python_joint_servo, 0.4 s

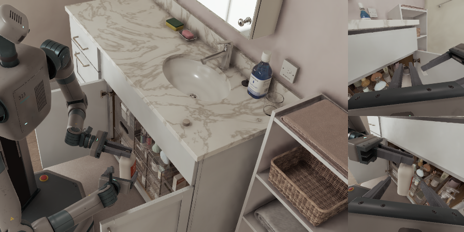R joints 33 25 -58 100 -90 54 -57, 462 102 533, -15 89 -44, 99 17 0, 105. L joints -7 27 -55 133 -65 -79 -110, 452 175 585, 96 22 -18, 23 -97 0, 22. Torso joints 593. Camera 1013 -1008 1950, -22 72 -65, 93 36 8
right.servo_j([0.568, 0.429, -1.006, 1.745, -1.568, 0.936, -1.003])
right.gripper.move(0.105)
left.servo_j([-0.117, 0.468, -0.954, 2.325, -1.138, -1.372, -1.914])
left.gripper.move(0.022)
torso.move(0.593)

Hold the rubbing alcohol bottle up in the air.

right.servo_j([0.575, 0.430, -1.005, 1.755, -1.572, 0.938, -0.987])
left.servo_j([-0.115, 0.466, -0.950, 2.343, -1.132, -1.377, -1.934])
left.gripper.move(0.014)
torso.move(0.636)
